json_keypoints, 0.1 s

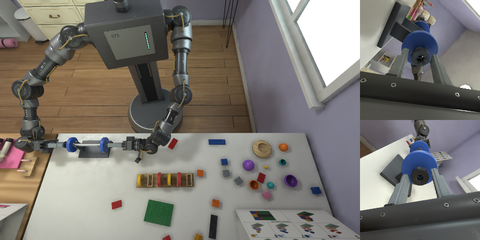R 479 -464 825, 23 97 0, 43 -10 90, 44. L 536 -213 824, -22 -97 0, 36 -8 93, 44. Base. Camera 899 93 1692, -44 7 -90, 21 98 -2
{"right": {"points": [452.1, -580.8, 824.9, 465.6, -460.7, 796.2, 492.9, -467.0, 853.5]}, "left": {"points": [563.4, -96.4, 824.0, 548.1, -216.0, 853.9, 524.8, -210.7, 794.4]}, "base": [0.0, 0.0, 0.000]}

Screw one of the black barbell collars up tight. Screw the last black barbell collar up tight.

{"right": {"points": [452.2, -580.2, 826.1, 465.1, -460.0, 805.5, 493.5, -466.5, 845.8]}, "left": {"points": [563.6, -95.7, 824.2, 541.5, -213.6, 848.9, 531.5, -211.6, 800.8]}}
